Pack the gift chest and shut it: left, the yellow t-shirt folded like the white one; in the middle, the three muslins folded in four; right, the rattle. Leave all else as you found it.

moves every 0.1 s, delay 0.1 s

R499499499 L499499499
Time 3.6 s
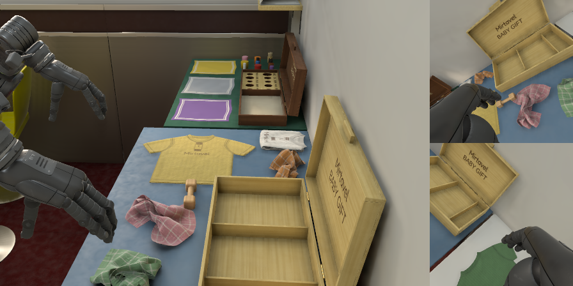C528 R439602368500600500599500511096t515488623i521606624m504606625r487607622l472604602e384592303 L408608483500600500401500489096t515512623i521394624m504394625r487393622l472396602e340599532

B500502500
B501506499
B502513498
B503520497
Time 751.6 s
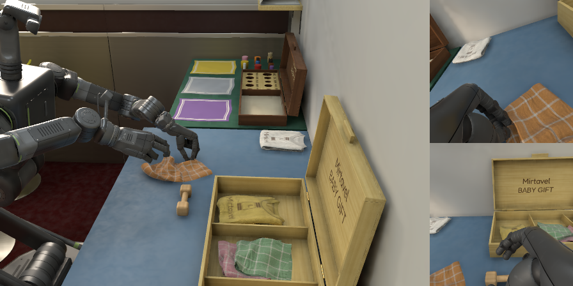C528 R450649511535576555592485463047t515516624i523578625m506578625r490540566l478539560e361610432 L470689568511596476405503469000t513462625i522449625m505450625r490457556l478458551e408669640

L501487503t505468485i497515493m500513492
L501485503t504476490i499511495m500509495
L501484502t503482494i497508497m501507497
L501484502i495505498
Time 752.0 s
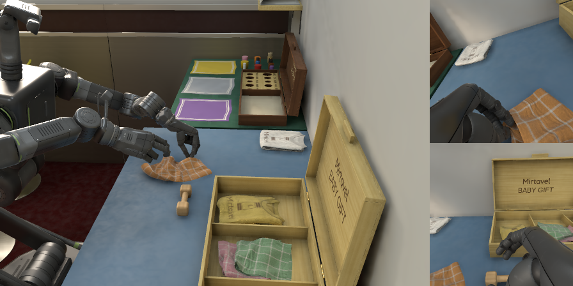C528 R450649511535576555592485463047t515516624i523578625m506578625r490540566l478539560e361610432 L471684570511596476405503469000t513461624i526452625m505449625r490457556l478458551e409667640

L501486502
L501488502
L500491502
L500493502i498507497
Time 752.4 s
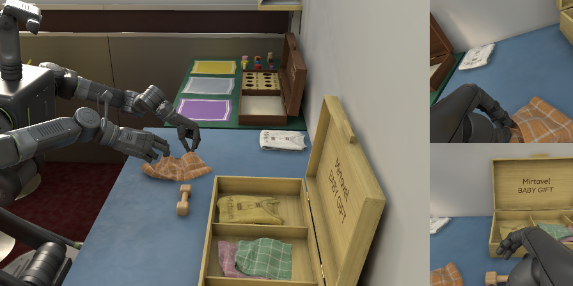C528 R450649511535576555592485463047t515516624i523578625m506578625r490540566l478539560e361610432 L472678570511596476405503469000t513462625i523451625m507449626r490457556l478458551e411664640

hold
hold
hold
hold
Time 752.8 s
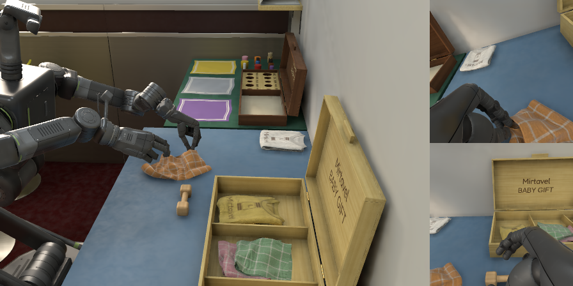C528 R450649511535576555592485463047t515516624i523578625m506578625r490540566l478539560e361610432 L472677570511596476405503469000t513461625i524451625m507449626r490457556l478458551e411664640

hold
L499500501
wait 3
L499494501
R499499502501501500500 L499489501501501500500
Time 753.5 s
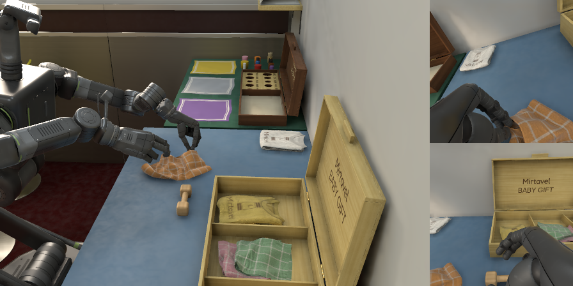C528 R450649511535576555592485463047t515516624i523578625m506578625r490540566l478539560e361610432 L472678570511596476405503469000t513461625i524451625m507449626r490457556l478458551e411664640

R499498503502501500500 L499481500502502500500
R498498504502502500500 L500475500503502500500e508483497
R498498504502502500500 L500469500504503500500
R498498505503503500500 L500464501505503499500
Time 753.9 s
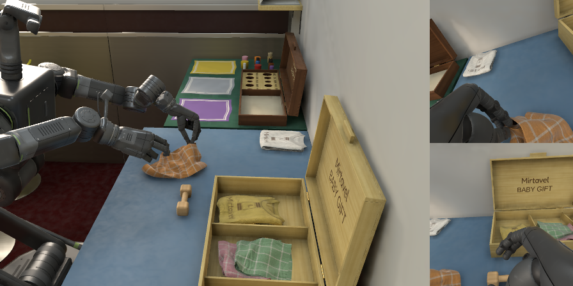C528 R450648512536575556591486461047t515516624i523578625m506578625r490540566l478539560e362610433 L472669570510597479404504471000t513461625i524451625m507449626r490457556l478458551e413660639

R498498505503503501500 L500462501505503499500
R498497505503502501500 L500462500505503500500
R499497506503502500500 L499462500506504500500
R498498506503503500500 L499462500506504499500
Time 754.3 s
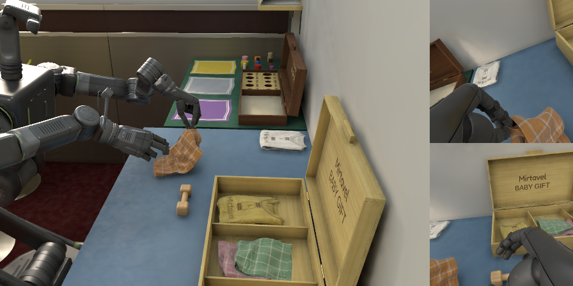C528 R449648514537572558589489457047t515516624i523578625m506578625r490540566l478539560e363610433 L472654570510598486403506476000t513462625i524451625m507449626r490457556l478458551e417650635

R498498505503503500500 L499462500506504499500e507467494
R498498505503503500500e503496503 L500462500506503499500e506459498
R498497505503503501500 L500462500507503499500e503453500
R498497505503503501500 L499462500507503499500e500452500
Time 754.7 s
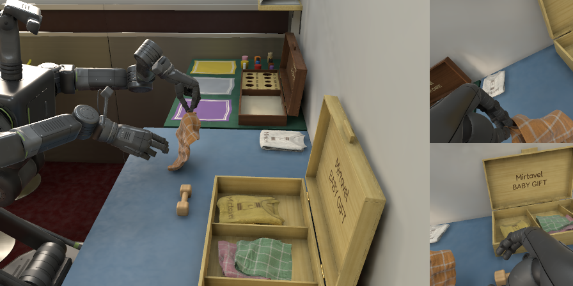C528 R449647516540570560587491452047t515516624i523578625m506578625r490540566l478539560e364609434 L472639570511599494402509482000t513462625i524451625m507449626r490457556l478458551e420636633

R498497505503503500500 L499461501507504499500e497453501
R498498506503503500500 L499463501507504499500e495454499
R499497506503503500500 L500462500507503498500e493454495
R499498505503503500500 L499462500508503498500e492459491
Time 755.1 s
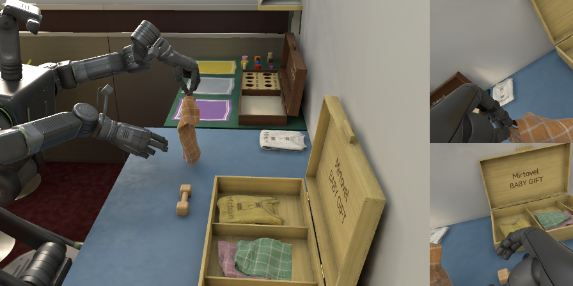C528 R449646518542567561585494448047t515516624i523578625m506578625r490540566l478539560e366608435 L472623570512599505401512489000t513462625i524451625m507449626r490457556l478458551e419616632

R498498505503503500500 L499462500508504498500
R498497505503503500500 L499462500509504497500
R498497505503503501500 L499463500509504497500
R498497505503503501500 L499464500509504497500
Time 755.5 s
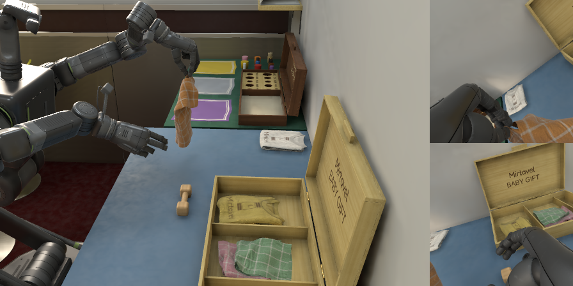C528 R449646520544564562583497444047t515516624i523578625m506578625r490540566l478539560e368608436 L473605570516597518401517497000t513462625i524451625m507449626r490457556l478458551e416599626

R498498505503503500500 L499467500508503498500e489473487
R498498505502502500500 L499472500507502498500e487473491
R498498504501502500500 L498479500505502498500e489479494
R499497503501501500500 L499486501504502498500e493487496
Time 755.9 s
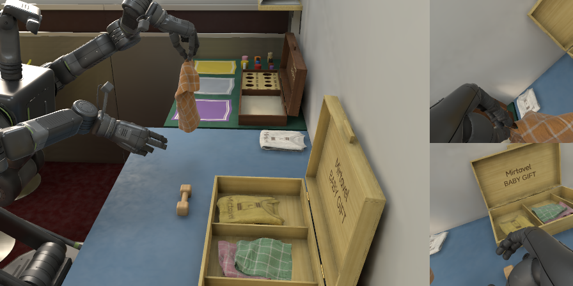C528 R448645521547562563581500441047t515516624i523578625m506578625r490540566l478539560e370608437 L472594570519594527402519502000t513462625i524451625m507449626r490457556l478458551e411588622

L500493502
hold
hold
L498499501
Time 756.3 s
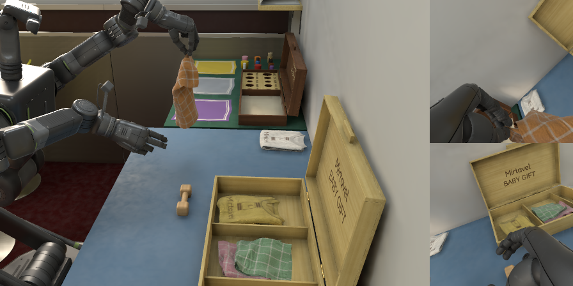C528 R448645521547562563580500441047t515516624i523578625m506578625r490540566l478539560e370608437 L473592570520594529402520504000t513462625i524451625m507449626r490457556l478458551e410587622

hold
hold
R499499501
hold
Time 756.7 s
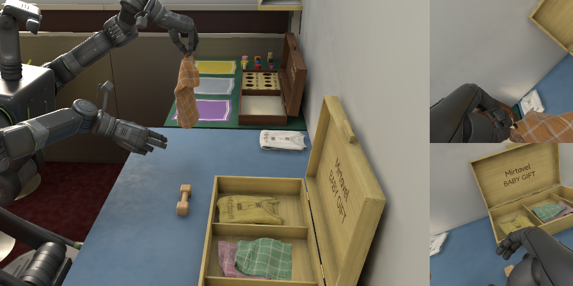C528 R448645521546562563580500441047t515516624i523578625m506578625r490540566l478539560e370608437 L473592570520594529402520504000t513462625i524451625m507449626r490457556l478458551e410587622

hold
hold
hold
hold
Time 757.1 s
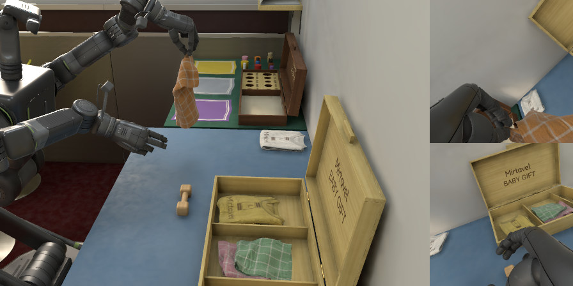C528 R448645521546562563580500441047t515516624i523578625m506578625r490540566l478539560e370608437 L473592570520594529402520504000t513462625i524451625m507449626r490457556l478458551e410587622

hold
hold
hold
hold
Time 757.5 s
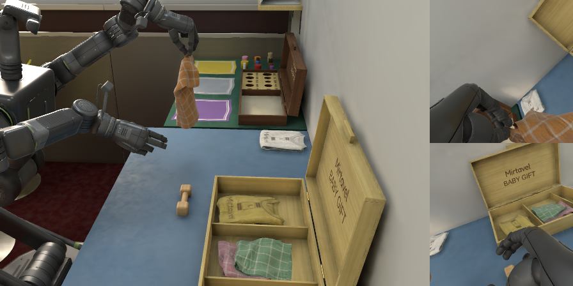C528 R448645521546562563580500441047t515516624i523578625m506578625r490540566l478539560e370608437 L473592570520594529402520504000t513462625i524451625m507449626r490457556l478458551e410587622

hold
hold
hold
hold
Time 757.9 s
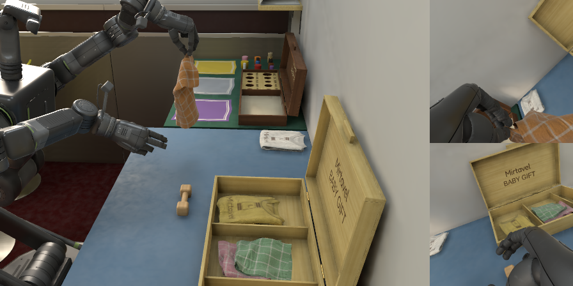C528 R448645521546562563580500441047t515516624i523578625m506578625r490540566l478539560e370608437 L473592570520594529402520504000t513462625i524451625m507449626r490457556l478458551e410587622

hold
hold
hold
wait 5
L499498501502500500500
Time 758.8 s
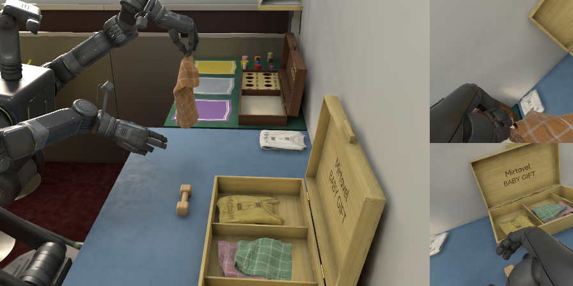C528 R448645521546562563580500441047t515516624i523578625m506578625r490540566l478539560e370608437 L473592570520594529402520504000t513462625i524451625m507449626r490457556l478458551e410587622

L499498499504499500500
L500497496508499499500
L501497494511499498500
L502497493513499498500
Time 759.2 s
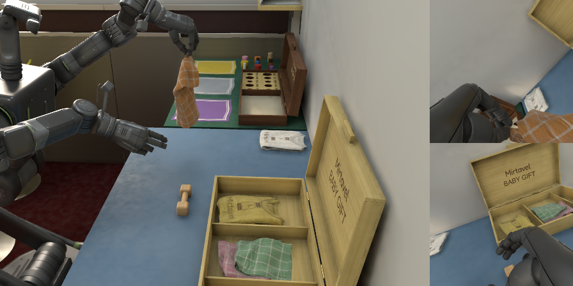C528 R448645521547562563580500441047t515516624i523578625m506578625r490540566l478539560e370608437 L473591569521590539402521505000t513462625i524451625m507449626r490457556l478458551e409585617

L502497492515499497500
L502497491516499497500
L502498491516499497500
L502498491516498497500
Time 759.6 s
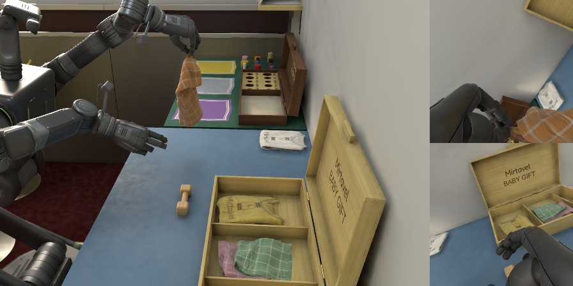C528 R448645521547562563580500441047t515516624i523578625m506578625r490540566l478539560e370608437 L475590565523578558403522508000t513462625i524451625m507449626r490457556l478458551e408584606

L502498491516498496500
L502499490517499496500
L502499490517499497500
L502500490516498497500
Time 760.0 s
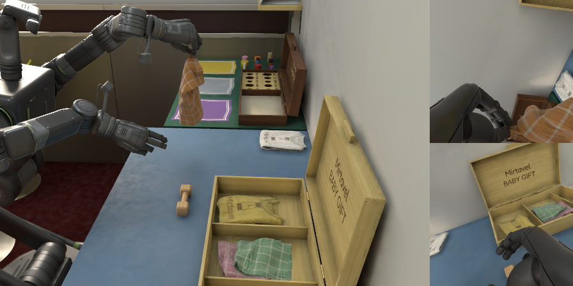C528 R448645521546562563580500441047t515516624i523578625m506578625r490540566l478539560e370608437 L476590561524560576404524512000t513462625i524451625m507449626r490457556l478458551e406585595

L502500490516498496500
L502500490516499495500
L502499490515499496500
L502500491514499496500e499515479
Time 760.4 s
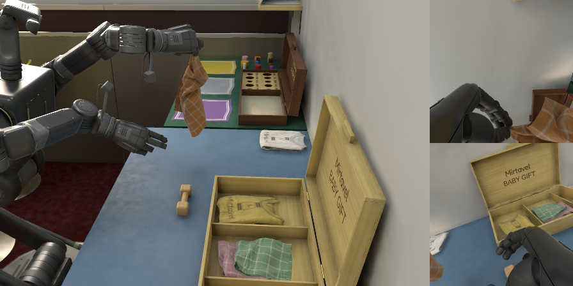C528 R448645521546562563580500441047t515516624i523578625m506578625r490540566l478539560e370608437 L478589557525540588405526515000t513462625i524451625m507449625r490457556l478458551e404589585

L501500493512499497500e501516483
L501500496507499498500e500512489
L500499499503500499500e500505493
Le503507498
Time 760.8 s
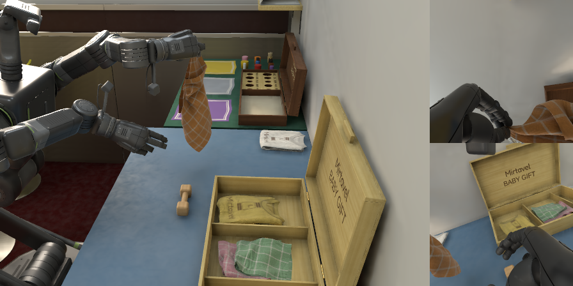C528 R448645521547562563580500441047t515516624i523578625m506578625r490540566l478539560e370608437 L479589555525529593405527517000t513462625i524451625m507449625r490457556l478458551e404593581

hold
L499500502500500500500e504508498
L499498501501500499500
L499499500502499499500
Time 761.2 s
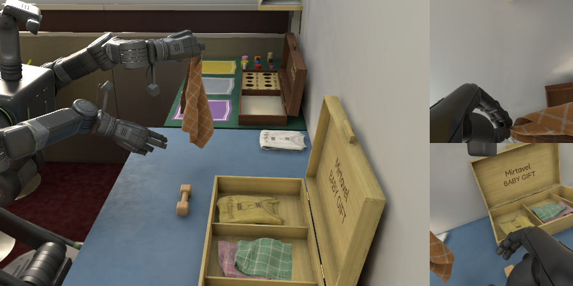C528 R448645521546562563580500441047t515516624i523578625m506578625r490540566l478539560e370608437 L479589555525528593405527517000t513462625i524451625m507449625r490457556l478458551e405595581

L499499500502499499500
hold
hold
hold
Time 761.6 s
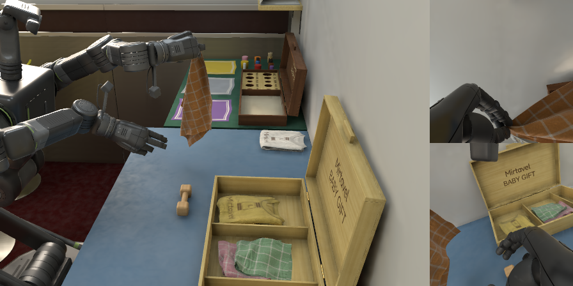C528 R448645521547562563580500441047t515516624i523578625m506578625r490540566l478539560e370608437 L479589554525526593405528517000t513462625i524451625m507449625r490457556l478458551e405596580

hold
hold
hold
hold
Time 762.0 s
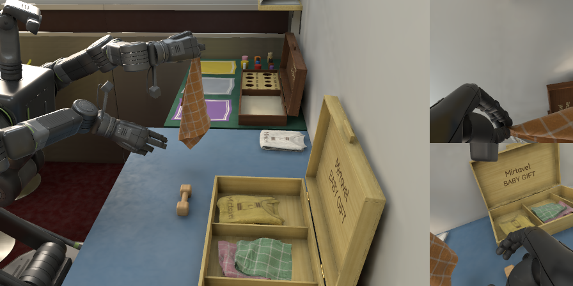C528 R448645521546562563580500441047t515516624i523578625m506578625r490540566l478539560e370608437 L479589554525526593405528517000t513462625i524451625m507449625r490457556l478458551e405596580

hold
hold
hold
hold
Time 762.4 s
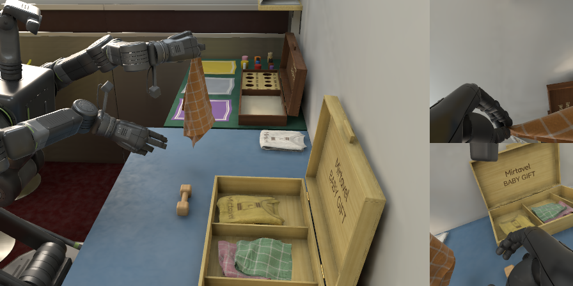C528 R448645521546562563580500441047t515516624i523578625m506578625r490540566l478539560e370608437 L479589554525526593405528517000t513462625i524451625m507449625r490457556l478458551e405596580

hold
hold
hold
hold
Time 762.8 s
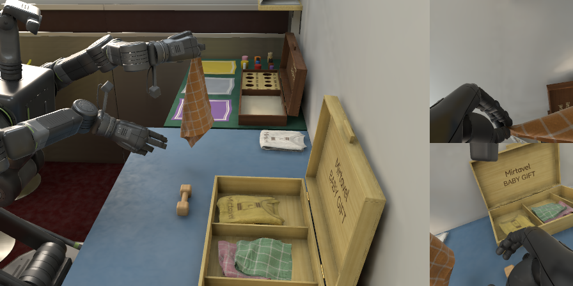C528 R448645521546562563580500441047t515516624i523578625m506578625r490540566l478539560e370608437 L479589554525526593405528517000t513462625i524451625m507449625r490457556l478458551e405596580

hold
hold
hold
hold
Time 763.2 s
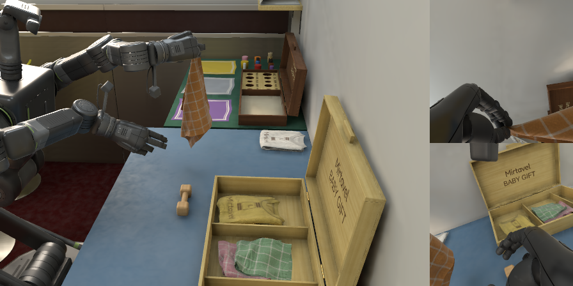C528 R448645521546562563580500441047t515516624i523578625m506578625r490540566l478539560e370608437 L479589554525526593405528517000t513462625i524451625m507449625r490457556l478458551e405596580

hold
hold
hold
hold
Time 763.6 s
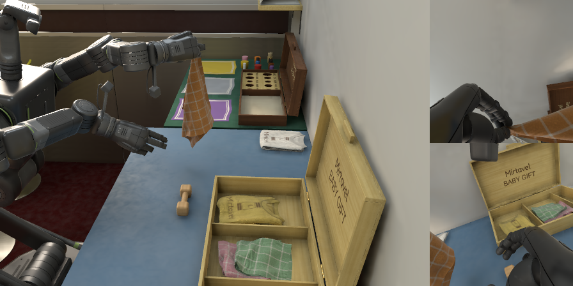C528 R448645521546562563580500441047t515516624i523578625m506578625r490540566l478539560e370608437 L479589554525526593405528517000t513462625i524451625m507449625r490457556l478458551e405596580

hold
hold
hold
hold
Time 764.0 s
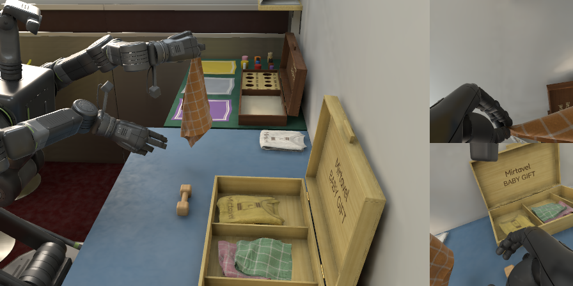C528 R448645521546562563580500441047t515516624i523578625m506578625r490540566l478539560e370608437 L479589554525526593405528517000t513462625i524451625m507449625r490457556l478458551e405596580

hold
hold
hold
hold
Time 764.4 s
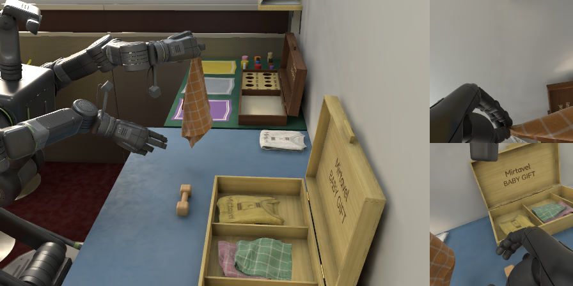C528 R448645521546562563580500441047t515516624i523578625m506578625r490540566l478539560e370608437 L479589554525526593405528517000t513462625i524451625m507449625r490457556l478458551e405596580

hold
hold
hold
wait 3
R500499501500499499500t500497500i500503500m500503500 L498499503499502500500
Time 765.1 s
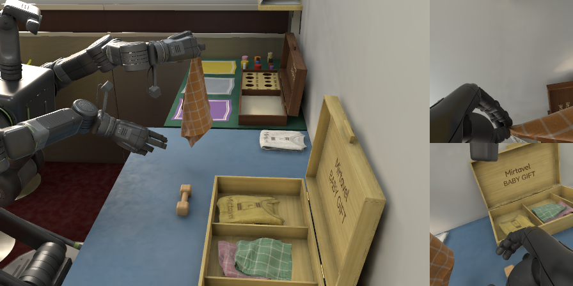C528 R448645521546562563580500441047t515516624i523578625m506578625r490540566l478539560e370608437 L479589554525526593405528517000t513462625i524451625m507449625r490457556l478458551e405596580

R501499501501498499500t500492500i500508500m500508500 L497499505497504501500
R502499502502496499500t500487500i500513500m500513500 L496498508495506502500
R503499503502494498500t500489500i500511500m500511500 L495498509493507503500
R505500502502493498500t500493500 L495499511491509504500
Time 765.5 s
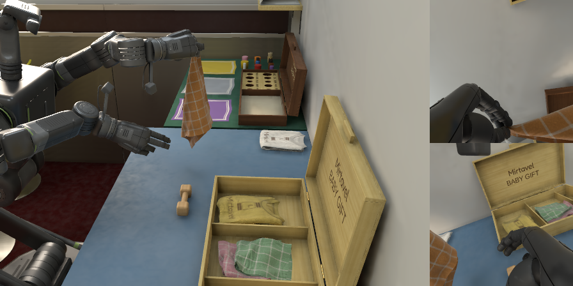C528 R449645522544560567584500445071t515504624i523590626m506590625r490540566l478539560e369609436 L478589556531533589406527523000t513462625i524451625m507449625r490457556l478458551e408593589

R506500502503492498500 L494499512490511504500e508492536
R506500503504491498500 L494499513490513504500t504480493i498508497m499508496e506489539
R506500503504491498500 L494498513490513505500t504482493i498507497e504492539
R506500503504492498500 L494498513491513505500t504478492i497509497m498509495
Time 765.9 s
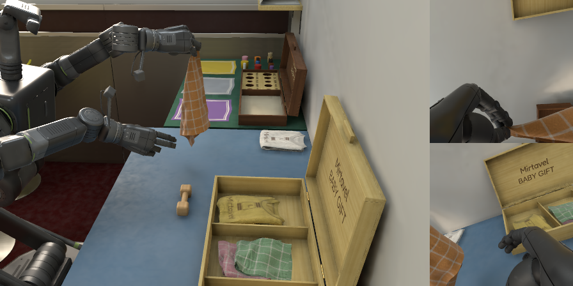C528 R452645523538556574589500455076t515501624i523592626m506592625r490540566l478539560e367612435 L477590560542545579410526534000t513462625i524451625m507449625r490457556l478458551e410590601

R507501503504492498500 L494499512493513505500t504480493i497507497m498509496
R507501504504492498500 L495500512494513504500t504481493m499508496
R506501504504492498500 L495500513495513504500
R506500505504493498500 L495499513495513504500
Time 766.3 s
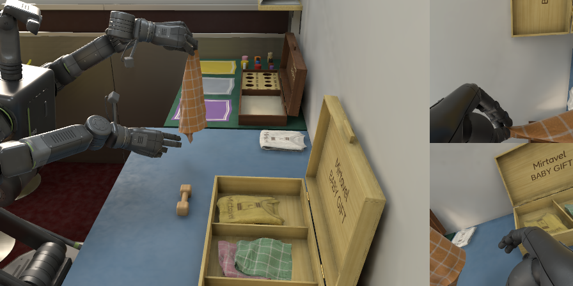C528 R455646525529550582594500467076t515501624i523592626m506592625r490540566l478539560e367614434 L475590564554556563417524551000t513462625i524451625m507449625r490457556l478458551e413591620

R506500505504493499500 L495499513496514505500
R506501505505493499500 L495500513496515505500
R506500505505493498500 L495499513496515505500
R506502505505494499500 L495499512497515505500
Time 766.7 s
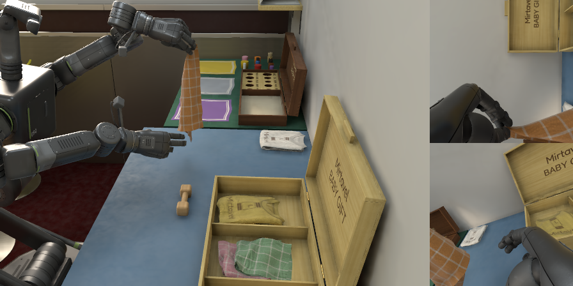C528 R458646527521543588597500477076t515501624i523592626m506592625r490540566l478539560e369615435 L473591569562563546428522566000t513462625i524451625m507449625r490457556l478458551e413595633

R506501505505494499500 L495499512497515505500
R506501505505494499500 L496500513497515505500
R506501506505494499500 L496500513497515505500
R506500506505494499500 L496500512498516505500
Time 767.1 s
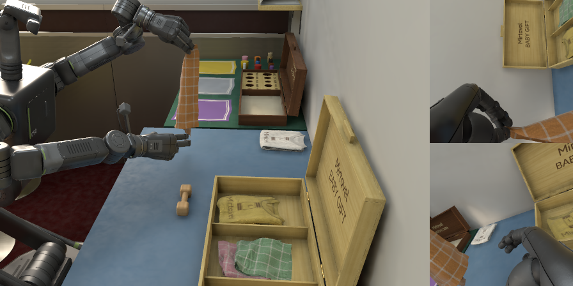C528 R460647528514537592599500485076t515501624i523592626m506592625r490540566l478539560e372615436 L472591572565569532441520578000t513462625i524451625m507449625r490457556l478458551e412599641

R506500506504494499500 L496500511498516504500
R506501506504494499500 L496499511498516503500
R506501506505494499500 L496499510498515503500
R506501506504494500500 L497499510498515503500
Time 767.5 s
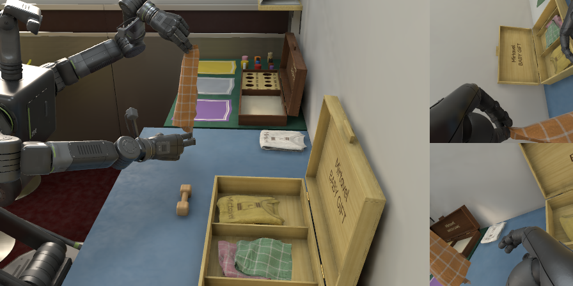C528 R463648531506531595600500494076t515501624i523592626m506592625r490540566l478539560e376612440 L471591576567573514459520589000t513462625i524451625m507449625r490457556l478458551e411605649

R506500506504494500500 L497500509499516502500
R506500506504494500500 L497500509499516502500
R505502506504494500500 L497500508499516501500
R505501506503494500500 L497499507499516501500
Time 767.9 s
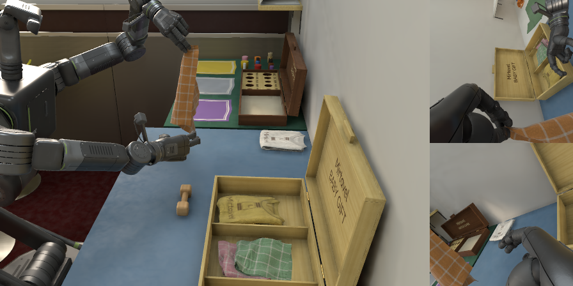C528 R465648533497525597600500503076t515501624i523592626m506592625r490540566l478539560e381611444 L470592579566575498480521596000t512462625i524451625m507449625r490457556l478458551e410610654

R505501506503495500500 L498499508500515501500
R506499507503495500500 L498500508500515501500
R506500507504495500500 L497500507500516500500
R505500507503494500500 L497500506500517500500
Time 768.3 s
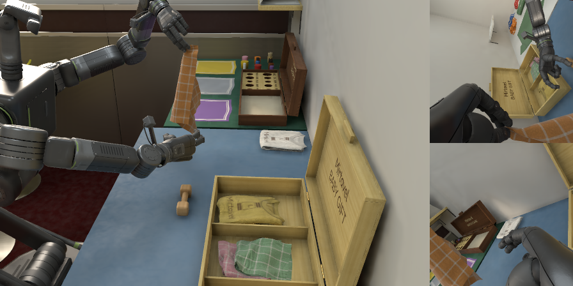C528 R468648536488520597599500512076t515501624i523592626m506592625r490540566l478539560e388611450 L469592582563575481505521598000t512462625i524451625m507449625r490457556l478458551e411614656

R505501507503494501500 L498500505500516500500
R504500506503496500500 L498500505500514499500
R503500505502497500500 L498500504501512499500
R502499504501497500500 L498499503501509499500
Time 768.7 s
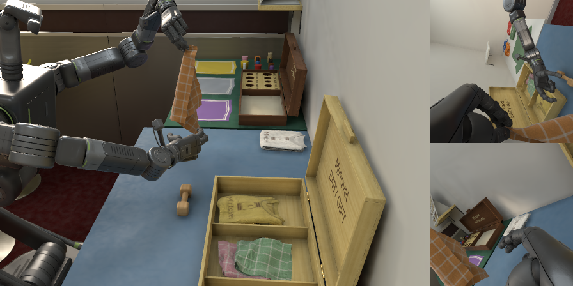C528 R470649539482516597598500518076t515501624i523592626m506592625r490540566l478539560e391612454 L469592583559575469524521595000t512462625i523451625m507449625r490457556l478458551e412616655

R501499502501498500500 L498498501500506500500
R500499501 L498499501500503500500
hold
L499499500
